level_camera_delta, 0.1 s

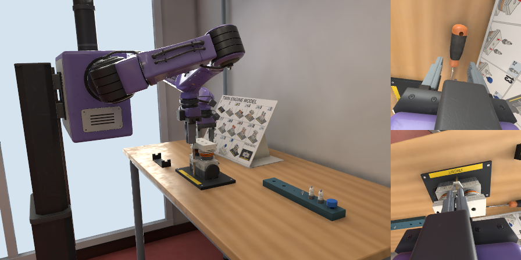R -27 264 1156, 0 100 0, -42 0 91, 8. L 32 346 1447, -1 100 0, 92 0 40, 52. Base. Camera 416, -1 19 98, 100 4 0

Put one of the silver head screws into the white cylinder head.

R500507501500500500492 L500500500 B500500500
